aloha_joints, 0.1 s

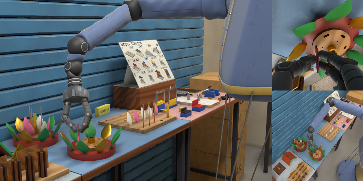R joints 91 29 -114 95 -46 19 -29, 736 13 82, -19 44 -88, -98 -18 12, 1, tips 0 -13 176, 15 11 178, -15 10 178. Torso joints 815. Base. Camera 275 1370 503, 16 -97 -19, -99 -16 -1
[1.590, 0.501, -1.989, 1.663, -0.807, 0.335, -0.511, 0.01, 0.000, -0.013, 0.176, 0.015, 0.011, 0.178, -0.015, 0.010, 0.178, 0.815, 0.000, 0.000, 0.000]

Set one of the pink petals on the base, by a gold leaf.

[1.586, 0.494, -1.995, 1.658, -0.809, 0.324, -0.515, 0.00, 0.000, -0.001, 0.171, 0.015, 0.001, 0.174, -0.015, 0.001, 0.174, 0.815, 0.000, 0.000, -0.001]
